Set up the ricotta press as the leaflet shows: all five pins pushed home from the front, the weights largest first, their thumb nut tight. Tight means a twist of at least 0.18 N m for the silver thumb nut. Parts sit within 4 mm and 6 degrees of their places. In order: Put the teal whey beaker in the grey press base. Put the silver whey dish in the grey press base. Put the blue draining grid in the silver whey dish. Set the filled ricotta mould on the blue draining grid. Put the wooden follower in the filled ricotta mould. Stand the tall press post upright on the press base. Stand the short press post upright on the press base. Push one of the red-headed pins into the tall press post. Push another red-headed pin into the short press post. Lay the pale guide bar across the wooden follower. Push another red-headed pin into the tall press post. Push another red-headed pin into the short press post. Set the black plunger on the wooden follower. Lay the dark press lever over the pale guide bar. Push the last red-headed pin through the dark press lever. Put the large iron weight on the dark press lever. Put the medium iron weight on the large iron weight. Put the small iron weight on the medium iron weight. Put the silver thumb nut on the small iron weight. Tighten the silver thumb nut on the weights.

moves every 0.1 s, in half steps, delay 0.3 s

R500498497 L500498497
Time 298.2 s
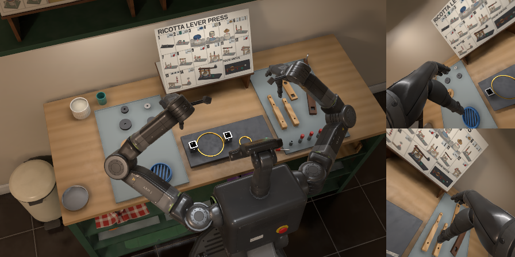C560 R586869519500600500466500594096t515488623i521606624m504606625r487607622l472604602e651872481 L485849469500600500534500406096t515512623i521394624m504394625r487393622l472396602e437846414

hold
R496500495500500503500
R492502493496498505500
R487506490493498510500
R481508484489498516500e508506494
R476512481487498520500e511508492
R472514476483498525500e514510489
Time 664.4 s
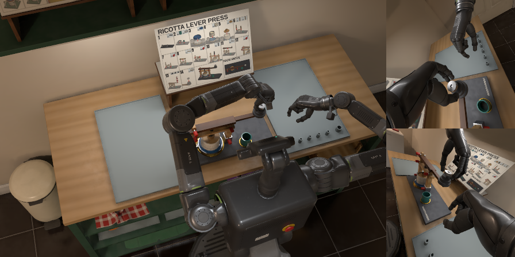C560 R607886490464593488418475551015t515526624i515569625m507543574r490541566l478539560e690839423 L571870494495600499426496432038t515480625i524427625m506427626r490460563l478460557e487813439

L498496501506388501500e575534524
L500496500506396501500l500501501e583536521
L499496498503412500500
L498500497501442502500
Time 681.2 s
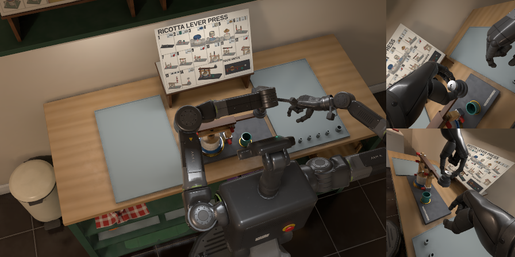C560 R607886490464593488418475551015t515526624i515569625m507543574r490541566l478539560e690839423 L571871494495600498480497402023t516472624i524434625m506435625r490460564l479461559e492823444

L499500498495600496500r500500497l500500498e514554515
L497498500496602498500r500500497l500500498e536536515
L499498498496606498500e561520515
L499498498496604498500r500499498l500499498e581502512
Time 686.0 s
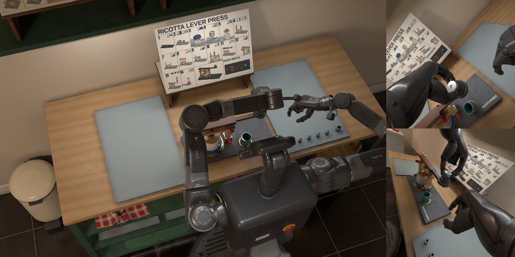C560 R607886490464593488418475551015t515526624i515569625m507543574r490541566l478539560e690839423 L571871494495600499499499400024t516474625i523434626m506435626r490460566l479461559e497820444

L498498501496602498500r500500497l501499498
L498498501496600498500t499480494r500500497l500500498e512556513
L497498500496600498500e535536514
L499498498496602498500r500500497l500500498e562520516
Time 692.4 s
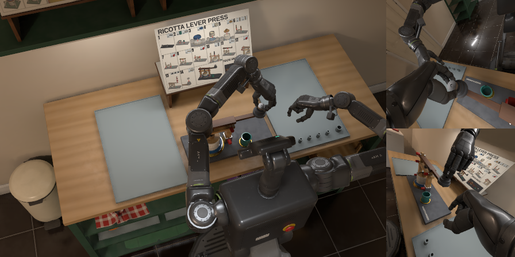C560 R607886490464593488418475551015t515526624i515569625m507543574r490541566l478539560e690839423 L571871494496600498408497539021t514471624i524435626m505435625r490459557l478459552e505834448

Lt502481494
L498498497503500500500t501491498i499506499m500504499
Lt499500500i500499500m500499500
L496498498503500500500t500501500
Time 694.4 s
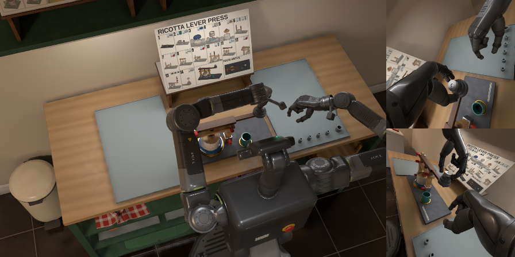C560 R607886490464593488418475551015t515526624i515569625m507543574r490541566l478539560e690839423 L571871494495600498462497408037t515479625i524427626m507427625r490459564l479461559e492811439

L498498497501430502500
L496500498501462502500
hold
hold
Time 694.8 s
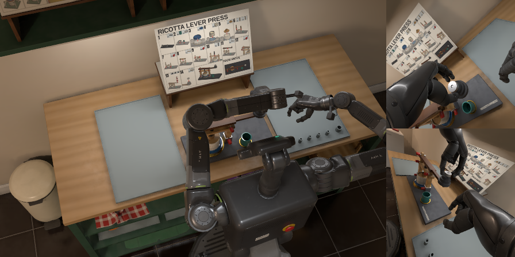C560 R607886490464593488418475551015t515526624i515569625m507543574r490541566l478539560e690839423 L571871494496600499531500405037t515479625i524427626m507427625r490459565l478461560e505818443

L498498497
Lt500498500i499504500m500502500
Lt500494500i499507500m500505500
L499498498499502498500i500507500
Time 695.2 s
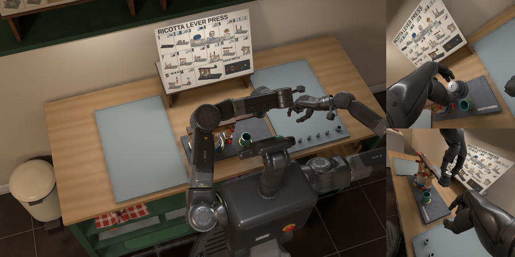C560 R607886490464593488418475551015t515526624i515569625m507543574r490541566l478539560e690839423 L571871494496600499546501411037t515479625i524427626m507427625r490459565l478461560e509818443

L500498497t500495500i500507500m500505500
L501500494499504498500t500495500i500507500m500505500
L501500494500518500500t500500499i500502499m500505500
L499498498498540501500m500505500
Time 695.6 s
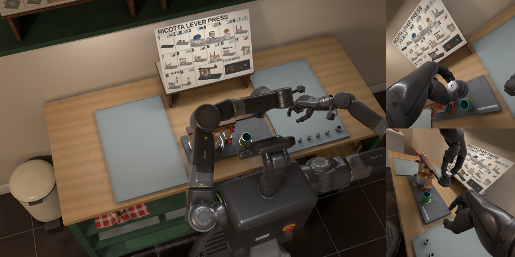C560 R607886490464593488418475551015t515526624i515569625m507543574r490541566l478539560e690839423 L571871494496600499546501411028t515475625i524433626m507431625r490459565l478461560e509818443

L497498500497570500500t500491498i499507498m499502499
L497500500496596498500t500483497i499510498m499503498r500500498l501500497
L496500498496610498500t501480495i498512497m500504497r500500497
L494498499496614498500t501480494i498513496m500506497e424546502
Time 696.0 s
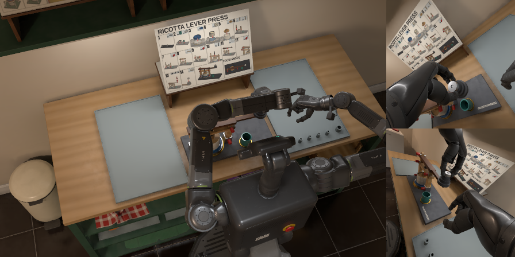C560 R607886490464593488418475551015t515526624i515569625m507543574r490541566l478539560e690839423 L571871494496600499534500406025t516476624i524435626m507436626r490459565l478461560e506819444

L497498500496610498500t502479494i498514496m500507497r500500497l501500497e442540499
L497498500496604498500i498515495m500508497r500500497e466534501
L497498500496600498500t502479494l500500498
L497500500496600498500r500500497l500500498e510550513
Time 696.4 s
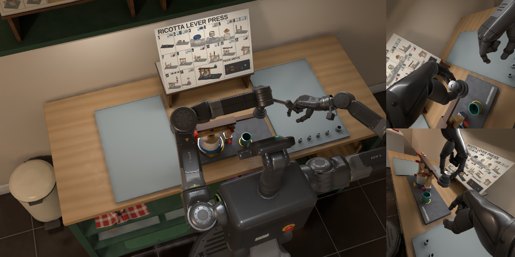C560 R607886490464593488418475551015t515526624i515569625m507543574r490541566l478539560e690839423 L571871494495600499473497404022t515473624i524436626m506436625r490459563l479461557e489825444

L497500500494602499500e531532512
L497500500496606498500r500499497l500499498
L496500498496606498500e579508516
L498500497496592498500e587484510
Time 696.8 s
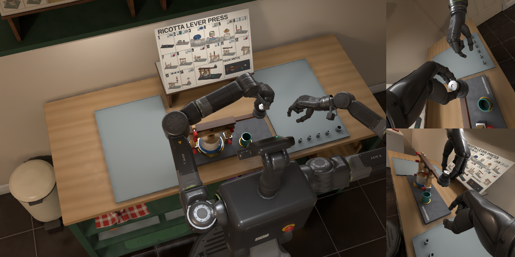C560 R607886490464593488418475551015t515526624i515569625m507543574r490541566l478539560e690839423 L571871494495600499412495453021t514473624i525436626m507437625r491460560l479461554e485834445

L498498497497572500500t504479493m499507497r499499499l500499499e583470501
L496498498500542500500
hold
Lt503485496i497512496m500504498r500499499l500499499
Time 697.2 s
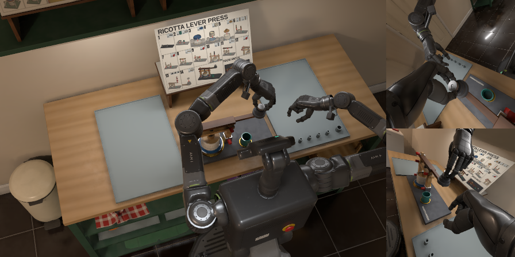C560 R607886490464593488418475551015t515526624i515569625m507543574r490541566l478539560e690839423 L571871494496600499401496514021t514473624i525436626m507437625r491459557l479460552e498835447

L496498498500500500500m500504499
Lt504483496i497514496m500506498
Lt504482495
Lt502491498i499507498m500503499
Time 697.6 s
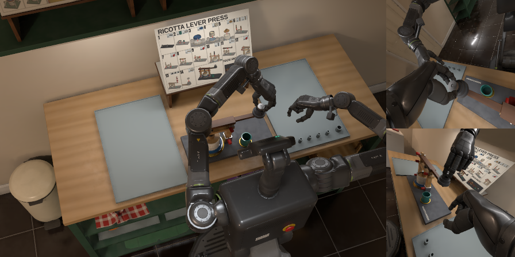C560 R607886490464593488418475551015t515526624i515569625m507543574r490541566l478539560e690839423 L571871494496600500408496539021t514472624i525436626m506436625r490458556l478459551e504833447

L496500498t499500500i500499500m500499500
Lt500501500
L496500498500498500500t500502500i500498500m500498500
L499500498500484500500t500502500i500498500m500498500
L499498498501464502500t500503500i500497500m500497500
L498498497503436500500t501505500i499493499m500493500r500501502l500500503e431478491
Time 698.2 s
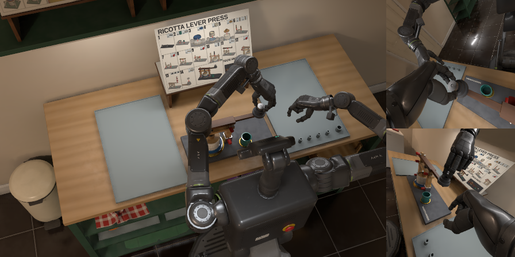C560 R607886490464593488418475551015t515526624i515569625m507543574r490541566l478539560e690839423 L571871494496600500408496539025t514474624i525434626m506434625r490457556l478458551e504833447

L496496498506408501500t501504500i499495499m500493500r500502506l500501503
L498496497504396499500t501502500m500497500r500501504l501502506e429432471
L501496494504396499500r500501507l500501503e463404463
L502498496504404499500
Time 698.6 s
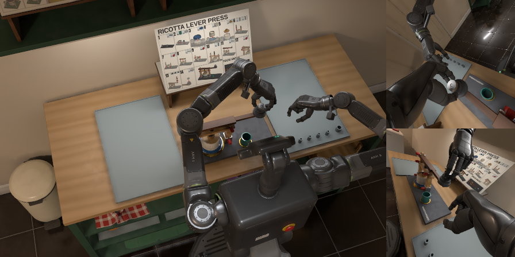C560 R607886490464593488418475551015t515526624i515569625m507543574r490541566l478539560e690839423 L571871494495600499400495508035t514478624i525428626m506429625r490458557l478458552e496832447

L500498497504408499500r500501504l500500502e515414466
L499498498504414499500r500500502e520450480
L499498498504412499500e531476495
L499498498504406499500l501500501e538498507
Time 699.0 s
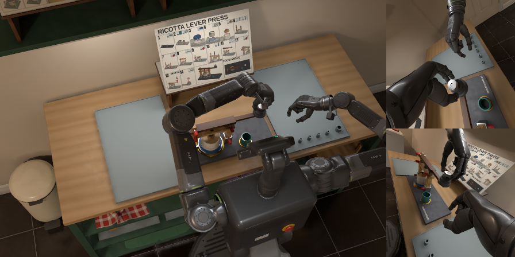C560 R607886490464593488418475551015t515526624i515569625m507543574r490541566l478539560e690839423 L570871494495600499415495448037t515479624i524427625m506427625r490460564l478460556e487815440

L499498498504398499500e550522520
L500498500504392499500l500500501e564542529
L500498500504392502500e575562534
L499496498504406502500l500501501e578548524
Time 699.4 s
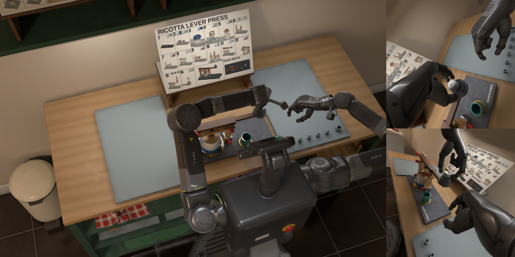C560 R607886490464593488418475551015t515526624i515569625m507543574r490541566l478539560e690839423 L570871494496600499460497408037t515479624i524427625m506427625r490460566l478460558e492808437

L498500497501428502500
L498498497501460502500
hold
L496498498500498500500
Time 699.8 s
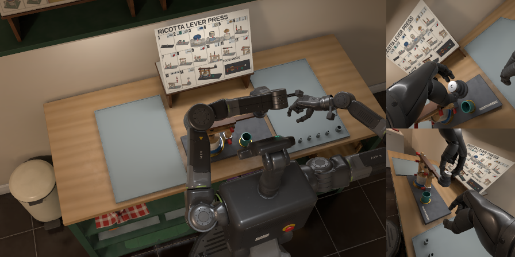C560 R607886490464593488418475551015t515526624i515569625m507543574r490541566l478539560e690839423 L571871494497600499529500404037t515479624i524427625m506427625r490460566l478460559e504817443

hold
Lt500499500i500501500
Lt500495500i500505500m500504500
Lt500495500
